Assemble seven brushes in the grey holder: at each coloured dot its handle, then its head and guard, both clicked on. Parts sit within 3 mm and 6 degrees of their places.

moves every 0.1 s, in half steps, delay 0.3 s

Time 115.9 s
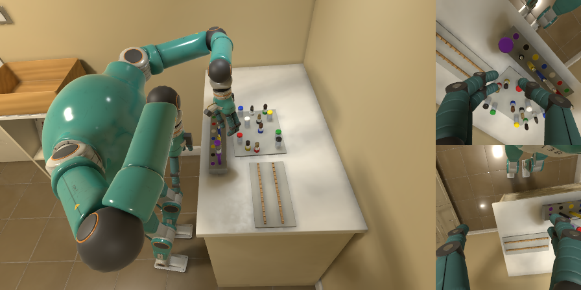C549 R465651361500600500510500600126t500425646i512574647m488574647e456596287 L500673423503600496436505577031t500525645i512476646m488476646e491626495

L583558585504508502500
L581560585504510500500e482514521
L577562580504510500500e488514512
L560552563503508499500
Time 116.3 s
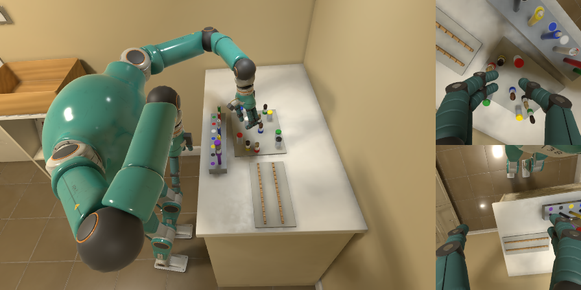C549 R465651361500600500510500600126t500425646i512574647m488574647e456596287 L519685442501600498441502581032t500525645i512476646m488476646e484631507

L539542541
L521520518
L505506504
hold
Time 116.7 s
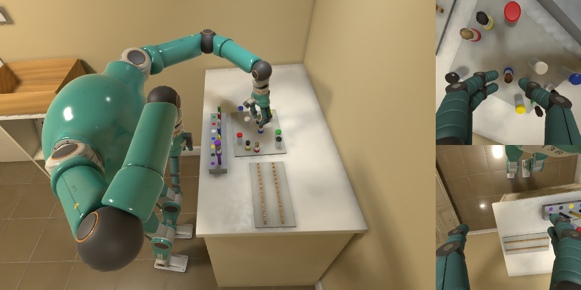C549 R465651361500600500510500600126t500425646i512574647m488574647e456596287 L533697458500600500446500584032t500525645i512476646m488476646e482635510

hold
L498524499
L498546499499502502500
L498558499
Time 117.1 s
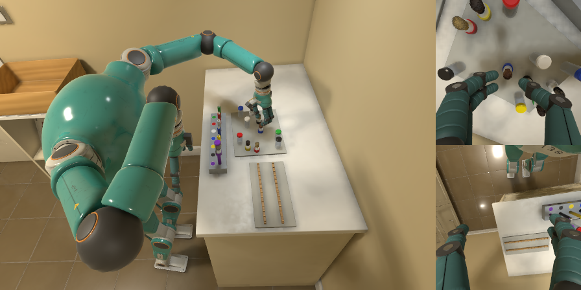C549 R465651361500600500510500600126t500425646i512574647m488574647e456596287 L534699459500600500446500584032t500525645i512476646m488476646e482636510

L501554498
L499536497
L500516500
hold
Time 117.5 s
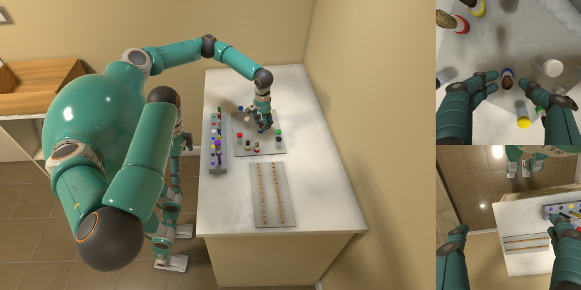C549 R465651361500600500510500600126t500425646i512574647m488574647e456596287 L534708459499600500447500585032t500525645i512476646m488476646e481640509

hold
Lt500497500i500503500m500504500
Lt500496500i500504500m500505500
Lt500496500
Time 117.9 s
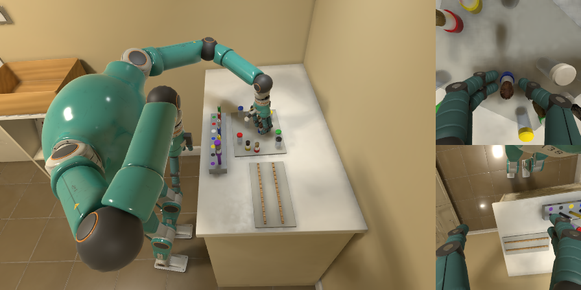C549 R465651361500600500510500600126t500425646i512574647m488574647e456596287 L534712459500600500447500585032t500525645i512476646m488476646e481642509

Lt500496500i500504500m500505500
Lt500496500i500504500m500505500
Lt500496500m500505500
Lt500496500i500504500m500505500
Lt500496500i500504500m500505500
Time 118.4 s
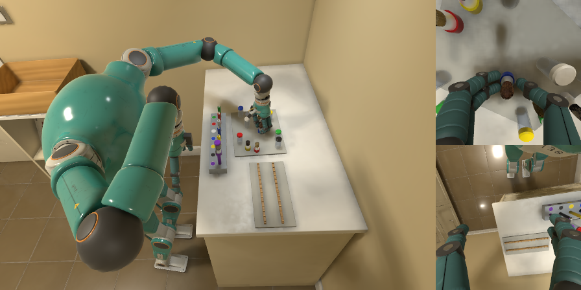C549 R465651361500600500510500600126t500425646i512574647m488574647e456596287 L534712459500600500447500585023t500521645i512480646m488481646e481642509

Lt500498500m500505500
Lt500501500i500504501m500500499
Li500504501
Lt500499499i500499500m500502499
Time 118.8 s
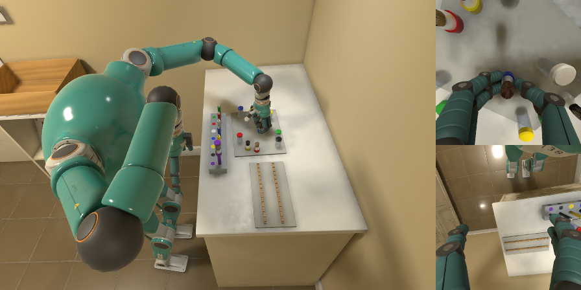C549 R465651361500600500510500600126t500425646i512574647m488574647e456596287 L534712459500600500447500585014t500517645i512485646m488486647e481642509

Lt500492497i500503498m500507498
Lt500487495i500506496m500510497
L498496499t500487495i500508496m500511496
L491478496500498500500i500508497m500512496
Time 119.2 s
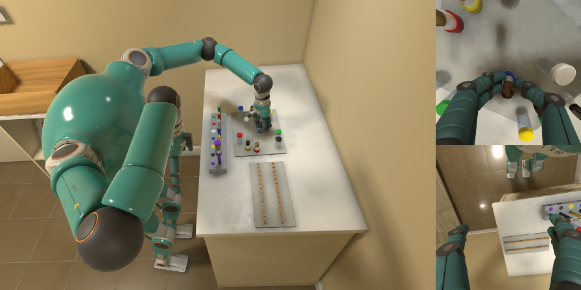C549 R465651361500600500510500600126t500425646i512574647m488574647e456596287 L534712459500600500447500585014t500518645i512487647m488486646e481642509

L477456492
L453438487499494497500
L432432482499492497500e480460533
L418436478496490498500e478460532
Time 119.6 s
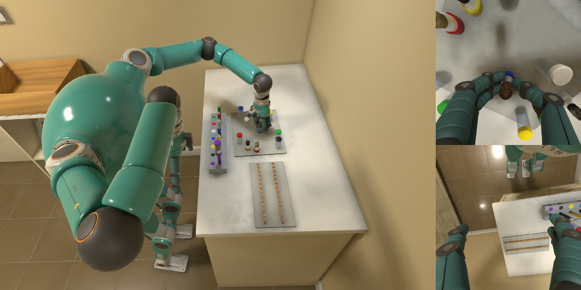C549 R466651361500600500510500600126t500425646i512574647m488574647e456596287 L533710459500600500446500584010t500515644i512488646m488487646e481641509

L411442475496490500500t500487494i500509496m500514494
L407446473496490500500t500485494i500511496m500515494
L408450472498490499500t500483493i500512495m500517493
L406456471498490499500
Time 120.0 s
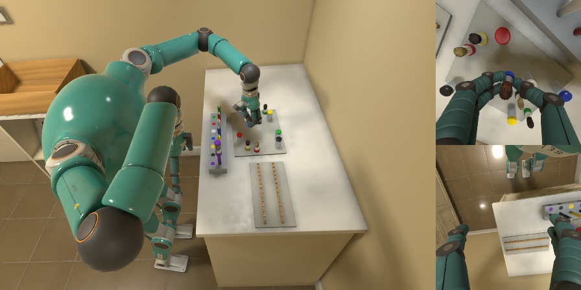C549 R465651361500600500510500600126t500425646i512574647m488574647e456596287 L520696455502600499442502581010t500515644i512488646m488487647e477634516

L407460473496490498500m500517492
L424476479496492500500
L448490484497494501500
L475498492t500486494i500510496m500515493
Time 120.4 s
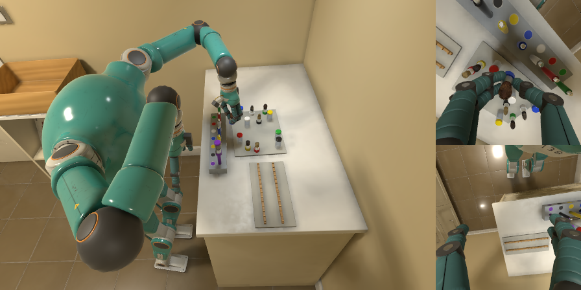C549 R465651361500600500510500600126t500425646i512574647m488574647e456596287 L500685448504600497436504577009t500514644i512488646m488487647e474628519

Lt500490496i500508497m500513494
hold
hold
L501508498501500498500t500489496
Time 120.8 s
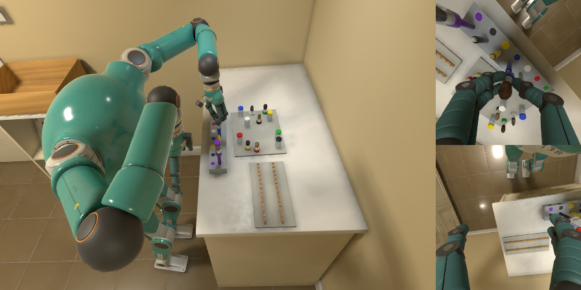C549 R465651361500600500510500600126t500425646i512574647m488574647e456596287 L488682445504600496433506574009t500514644i512488646m488487647e473627520

L502516496502500494500
L501520498
L500520500
L500518500
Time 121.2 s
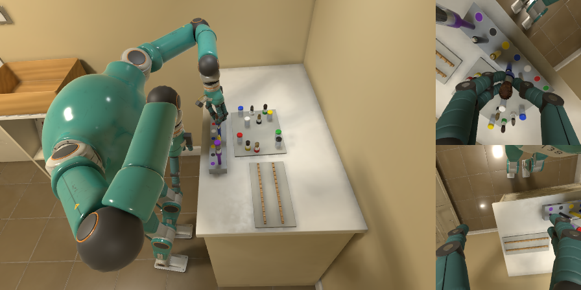C549 R465651361500600500510500600126t500425646i512574647m488574647e456596287 L488683445505600496433506574010t500514645i512488646m488487647e473627520

L500518500499500497500
L500512500
L498508499500500500500
Lt500487495m500515494
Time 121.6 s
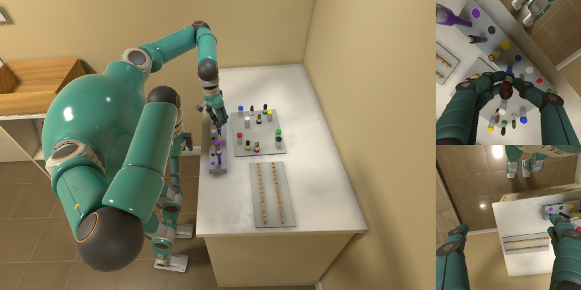C549 R465651361500600500510500600126t500425646i512574647m488574647e456596287 L488687444506600497433507574010t500515645i512488646m488487647e474630519

Lt500485494i500510496m500516493
Lt500483493i500511496m500518492
Lt500484493
L499508502
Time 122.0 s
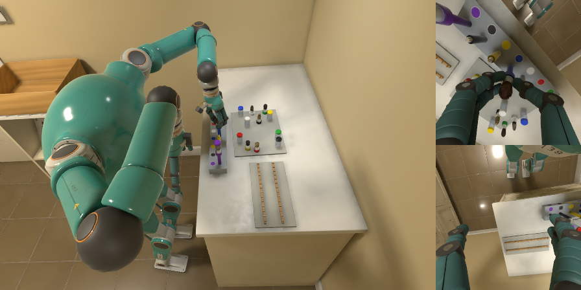C549 R465651361500600500510500600126t500425646i512574647m488574647e456596287 L488688444508600496433508574009t500515645i512488646m488487646e474630519

L499514502
L499522502e500504500
L499528502
L499530502t500484493i500512495m500516494
